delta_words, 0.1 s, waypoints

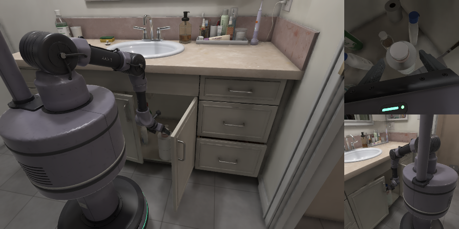R -88 781 999, 32 77 55, 86 0 -51, 92. Camera 1043, -2 55 84, 100 3 0

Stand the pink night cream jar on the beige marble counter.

R right 10 down 30 away 20 tipaway 1 tipright 1
